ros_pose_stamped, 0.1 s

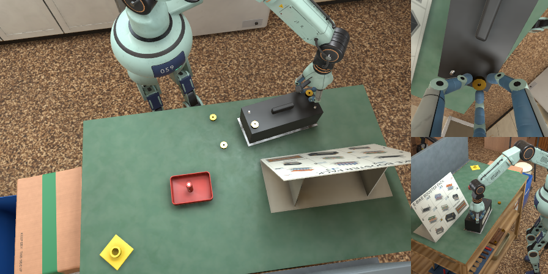R 521 346 118, 0 1 -100, -93 38 0, 31, tips 0 -23 146, 20 12 147, -20 12 147. Base. Camera 850 -241 1097, -35 18 -92, 51 86 -3
pose: {position: {x: 0.5207, y: 0.3464, z: 0.1181}, orientation: {x: -0.558, y: 0.830, z: 0.002, w: 0.004}}
gripper: {position: 0.0312}
thumb: {thumb_x: 0.0000, thumb_y: -0.0234, thumb_z: 0.1463}
index: {index_x: 0.0203, index_y: 0.0122, index_z: 0.1466}
middle: {middle_x: -0.0204, middle_y: 0.0120, middle_z: 0.1466}
base: {forward: 0.0000, left: 0.0000, turn_left: 0.000}

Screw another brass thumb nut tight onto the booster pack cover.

pose: {position: {x: 0.5206, y: 0.3462, z: 0.1183}, orientation: {x: -0.751, y: 0.661, z: 0.003, w: 0.003}}
gripper: {position: 0.0222}
thumb: {thumb_x: 0.0000, thumb_y: -0.0194, thumb_z: 0.1463}
index: {index_x: 0.0163, index_y: 0.0092, index_z: 0.1467}
middle: {middle_x: -0.0164, middle_y: 0.0090, middle_z: 0.1466}
base: {forward: 0.0000, left: 0.0002, turn_left: 0.000}
